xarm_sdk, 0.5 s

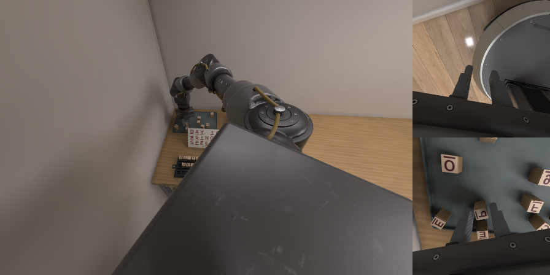R 547 -539 884, 0 0 -100, -65 -76 0, 30. L 73 254 480, 0 0 -100, 0 -100 0, 30. Base. Head -58 53. Camera 91 -63 1572, 32 -51 -80, -85 -53 0
right.set_servo_cartesian([546.6, -539.0, 883.5, 179.9, 0.0, -40.8])
right.set_gripper_position(230)
left.set_servo_cartesian([73.1, 253.7, 479.6, -179.8, 0.3, -0.1])
left.set_gripper_position(232)
base.move(0.0, 0.0, 0.0)
head.move(-57.9, 52.6)

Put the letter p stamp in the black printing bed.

right.set_servo_cartesian([547.2, -538.3, 881.0, 179.9, 0.0, -40.8])
right.set_gripper_position(68)
left.set_servo_cartesian([72.9, 253.8, 479.7, -179.8, 0.2, -0.1])
